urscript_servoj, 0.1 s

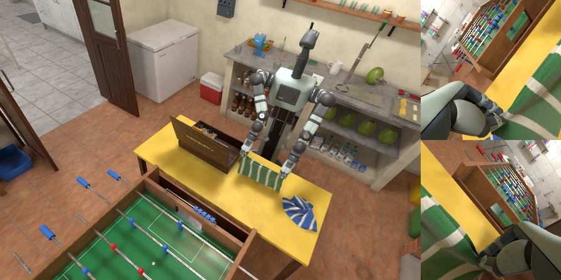R joints 119 -3 34 82 38 2 3, 617 -62 192, 0 -1 -100, 99 -10 0, 0, tips 12 31 105, 15 40 105, 3 42 105, -11 38 102. L joints 123 3 6 84 3 -3 -9, 640 180 194, -1 1 -100, -99 11 1, 0, tips 13 -32 105, 19 -43 106, 4 -42 105, -11 -39 103. Torso joints 809. Base. Camera 1598 138 1281, -64 -30 -71, -49 87 8
servoj([2.0686, -0.0525, 0.5877, 1.4240, 0.6560, 0.0268, 0.0528]) # right
rq_move(255) # right
set_thumb([0.012, 0.031, 0.105]) # right
set_index([0.015, 0.040, 0.105]) # right
set_middle([0.003, 0.042, 0.105]) # right
set_ring([-0.011, 0.038, 0.102]) # right
servoj([2.1535, 0.0547, 0.1109, 1.4666, 0.0514, -0.0503, -0.1594]) # left
rq_move(255) # left
set_thumb([0.013, -0.032, 0.105]) # left
set_index([0.019, -0.043, 0.106]) # left
set_middle([0.004, -0.042, 0.105]) # left
set_ring([-0.011, -0.039, 0.103]) # left
set_torso([0.809])
set_base([0.000, 0.000, 0.0000])

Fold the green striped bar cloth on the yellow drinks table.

servoj([2.0276, -0.0601, 0.5787, 1.4589, 0.6495, 0.0925, 0.0843]) # right
set_thumb([0.014, 0.050, 0.098]) # right
set_index([0.017, 0.032, 0.101]) # right
set_middle([0.004, 0.038, 0.102]) # right
set_ring([-0.010, 0.038, 0.102]) # right
servoj([2.1153, 0.0570, 0.1070, 1.5019, 0.0449, 0.0206, -0.1620]) # left
rq_move(253) # left
set_thumb([0.015, -0.049, 0.098]) # left
set_index([0.017, -0.032, 0.101]) # left
set_middle([0.004, -0.038, 0.103]) # left
set_base([0.000, 0.000, -0.0001])
